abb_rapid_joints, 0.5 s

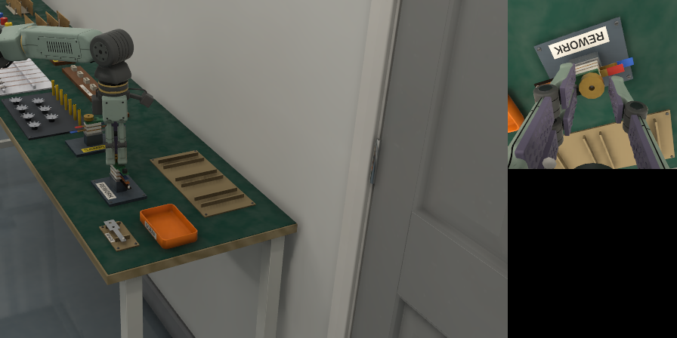R joints -50 103 74 114 72 99 -44, 646 -70 96, 0 0 -100, 39 92 0, 32. Torso joints 565. Camera -10 -1458 867, 53 71 -47, 82 -58 6
MoveAbsJ [-49.6,102.7,73.7,113.6,71.7,99.2,-44.4], vmax, fine, tool0;
g_MoveTo 32.2;
Set_torso [564.7];

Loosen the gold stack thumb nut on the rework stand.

MoveAbsJ [-49.5,102.4,73.7,113.5,71.9,99.3,23.5], vmax, fine, tool0;
